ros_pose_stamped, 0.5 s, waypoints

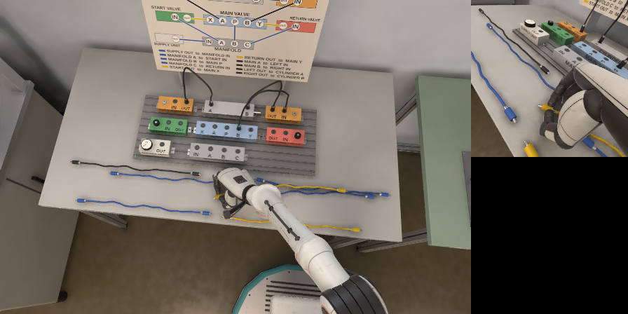R 500 396 -4, -21 29 -93, 87 49 -5, 0, tips 25 53 153, 26 80 154, 9 61 97, -14 57 87, -30 57 78. Base. Camera 236 308 1230, 32 3 -95, 10 -100 0
pose: {position: {x: 0.5003, y: 0.3957, z: -0.0039}, orientation: {x: -0.502, y: -0.845, z: -0.074, w: 0.169}}
gripper: {position: 0.0000}
thumb: {thumb_x: 0.0246, thumb_y: 0.0533, thumb_z: 0.1530}
index: {index_x: 0.0260, index_y: 0.0801, index_z: 0.1544}
middle: {middle_x: 0.0090, middle_y: 0.0611, middle_z: 0.0974}
ring: {ring_x: -0.0137, ring_y: 0.0571, ring_z: 0.0874}
little: {little_x: -0.0298, little_y: 0.0569, little_z: 0.0783}
base: {forward: 0.0000, left: 0.0000, turn_left: 0.000}

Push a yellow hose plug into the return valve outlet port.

pose: {position: {x: 0.4991, y: 0.3956, z: 0.0000}, orientation: {x: -0.502, y: -0.845, z: -0.071, w: 0.171}}
thumb: {thumb_x: 0.0277, thumb_y: 0.0733, thumb_z: 0.1428}
index: {index_x: 0.0303, index_y: 0.0615, index_z: 0.1446}
middle: {middle_x: 0.0091, middle_y: 0.0620, middle_z: 0.0906}
ring: {ring_x: -0.0146, ring_y: 0.0590, ring_z: 0.0808}
little: {little_x: -0.0303, little_y: 0.0590, little_z: 0.0725}
